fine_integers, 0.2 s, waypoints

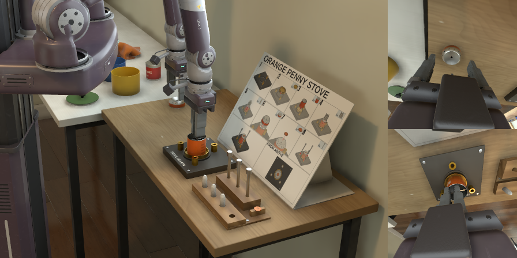R 373 34 92, -1 -1 -100, 45 -89 0, 12. L 298 410 51, 0 1 -100, 46 -89 0, 80. Base. Camera 379 -1568 877, -1 90 -44, 100 2 1
37306,3417,9188,30531,7254,-170,1223,29801,41048,5147,-30505,-7344,-84,8041,0,0,0

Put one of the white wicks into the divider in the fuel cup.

37302,3443,9233,30642,7186,-36,2823,29811,41049,5145,-30541,-7343,-68,8041,7,-8,-2
